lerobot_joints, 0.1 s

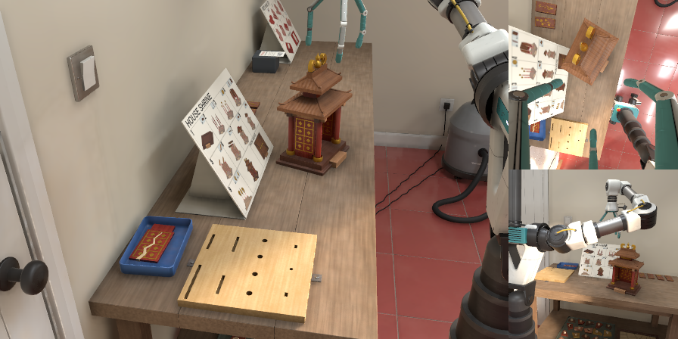R joints 155 71 -117 98 -72 115 45, 415 -396 364, 7 -5 -100, -94 32 -8, 138, tips 0 -75 199, 65 38 200, -65 38 200. Torso joints 296. Base. Camera 334 907 724, 20 -85 -49, -98 -22 -2
{"j1.pos": 154.7, "j2.pos": 71.1, "j3.pos": -117.2, "j4.pos": 98.4, "j5.pos": -71.9, "j6.pos": 114.6, "j7.pos": 44.7, "grip.pos": 79, "thumb_x.pos": 0.0, "thumb_y.pos": -75.1, "thumb_z.pos": 199.4, "index_x.pos": 65.4, "index_y.pos": 37.7, "index_z.pos": 199.6, "middle_x.pos": -65.4, "middle_y.pos": 37.8, "middle_z.pos": 199.7, "t1.pos": 295.5, "forward.pos": 0.0, "left.pos": 0.0, "turn_left.pos": 0.0}

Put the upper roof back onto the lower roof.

{"j1.pos": 154.1, "j2.pos": 70.8, "j3.pos": -116.5, "j4.pos": 99.7, "j5.pos": -70.4, "j6.pos": 114.5, "j7.pos": 46.8, "grip.pos": 79, "thumb_x.pos": 0.0, "thumb_y.pos": -75.4, "thumb_z.pos": 199.4, "index_x.pos": 65.7, "index_y.pos": 37.9, "index_z.pos": 199.6, "middle_x.pos": -65.7, "middle_y.pos": 37.9, "middle_z.pos": 199.7, "t1.pos": 295.8, "forward.pos": 0.0, "left.pos": 0.0, "turn_left.pos": 0.0}
